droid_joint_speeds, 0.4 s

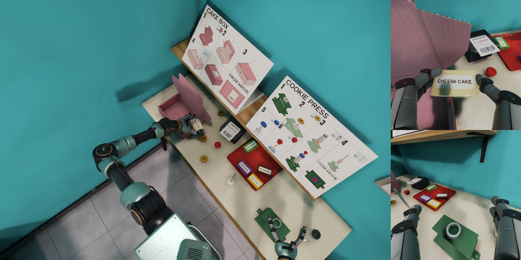R joints -22 22 136 40 -43 72, 471 -169 1033, 81 47 -35, 50 -87 0, 126, tips 0 -75 146, 12 74 147, -12 74 147. L joints -18 70 99 74 -25 76, 544 487 957, 75 -16 -64, -27 -96 -8, 67, tips 0 44 145, 12 -33 146, -12 -47 147. Torso joints 764. Base. Camera 91 46 2238, 30 30 -91, 74 -68 2

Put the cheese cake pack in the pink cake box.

[0.00, 0.00, 0.00, 0.00, 0.00, 0.00, 0.00, 0.000, 0.000, 0.000, 0.000, 0.000, 0.000, 0.000, 0.000, 0.000, 0.35, -0.19, -0.53, 0.13, -0.16, -0.25, 0.58, 0.000, 0.000, 0.000, 0.000, 0.000, 0.000, 0.000, 0.000, 0.000, 0.000, 0.000, 0.000, 0.000]
